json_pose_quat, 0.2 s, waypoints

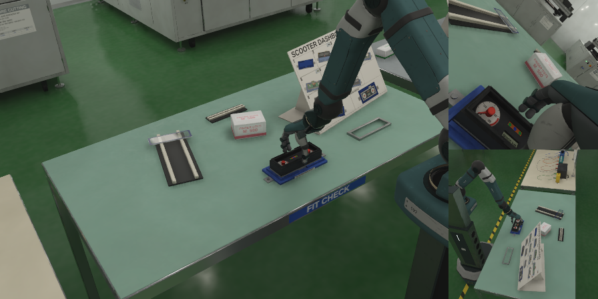R 90 -503 52, 0 1 -100, 3 -100 -1, 67, tips 15 5 124, 23 88 125, 6 88 125. Base. Camera 833 429 871, -39 -73 -56, -86 51 -7
{"arm": {"position": [0.090, -0.503, 0.052], "rotation": [0.006, -1.000, -0.017, 0.001], "gripper": 0.067, "thumb": [0.015, 0.005, 0.124], "index": [0.023, 0.088, 0.125], "middle": [0.006, 0.088, 0.125]}, "base": [0.000, 0.000, 0.000]}

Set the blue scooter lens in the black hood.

{"arm": {"position": [0.090, -0.504, 0.075], "rotation": [0.000, -1.000, -0.022, 0.004], "index": [0.023, 0.087, 0.125], "middle": [0.006, 0.087, 0.125]}, "base": [0.000, 0.000, 0.001]}
